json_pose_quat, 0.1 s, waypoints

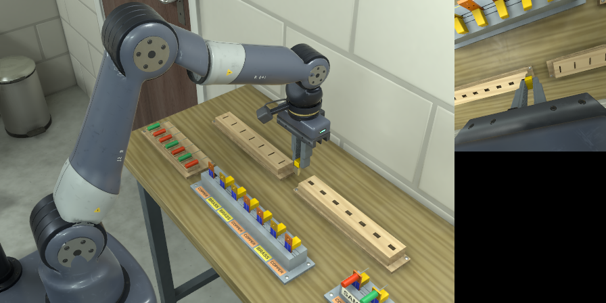R 543 -98 93, 0 0 -100, 7 100 0, 14. Base. Camera -112 -703 827, 47 62 -62, 77 -63 -4
{"arm": {"position": [0.543, -0.098, 0.093], "rotation": [0.001, 0.037, 0.999, -0.001], "gripper": 0.014}, "base": [0.000, 0.000, 0.000]}

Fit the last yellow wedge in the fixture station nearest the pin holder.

{"arm": {"position": [0.483, -0.034, 0.102], "rotation": [0.002, 0.042, 0.999, 0.002], "gripper": 0.000}}
